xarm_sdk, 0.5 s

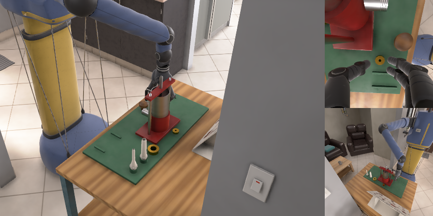R 774 -66 927, 0 0 -100, -100 0 0, 44, tips 0 -34 176, 15 33 178, -15 32 178. Base. Camera 1561 -1261 2030, -42 65 -63, 82 58 5
arm.set_servo_cartesian([774.4, -65.7, 926.9, -179.9, -0.1, -89.9])
arm.set_gripper_position(245)
arm.move_thumb(0.0, -33.9, 176.5)
arm.move_index(15.2, 32.5, 177.8)
arm.move_middle(-15.2, 32.4, 177.9)
base.move(0.0, 0.0, 0.0)

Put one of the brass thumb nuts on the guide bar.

arm.set_servo_cartesian([774.5, -66.9, 912.7, -179.3, -0.1, -89.9])
arm.set_gripper_position(248)
arm.move_thumb(0.0, -34.3, 176.1)
arm.move_index(15.2, 32.8, 177.8)
arm.move_middle(-15.2, 32.7, 178.0)
